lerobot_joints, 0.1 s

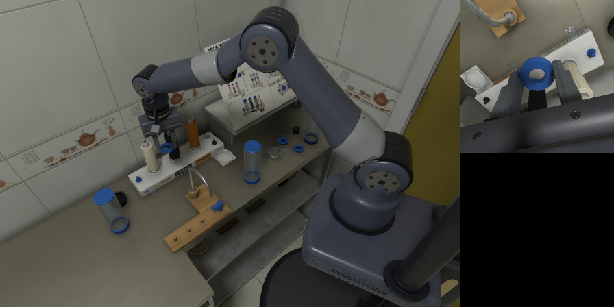R joints -6 53 58 0 69 44, 634 63 997, 0 0 -100, 62 79 0, 38. Torso joints 571. Base. Camera 141 544 1614, 35 -62 -71, -89 -46 -3
{"j1.pos": -6.2, "j2.pos": 52.9, "j3.pos": 58.1, "j4.pos": 0.1, "j5.pos": 68.7, "j6.pos": 44.3, "grip.pos": 35, "t1.pos": 570.8, "forward.pos": 0.0, "left.pos": 0.0, "turn_left.pos": 0.0}

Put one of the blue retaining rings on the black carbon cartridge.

{"j1.pos": -2.3, "j2.pos": 55.7, "j3.pos": 49.2, "j4.pos": -0.1, "j5.pos": 74.8, "j6.pos": 40.5, "grip.pos": 26, "t1.pos": 570.8, "forward.pos": 0.1, "left.pos": 0.0, "turn_left.pos": 0.0}
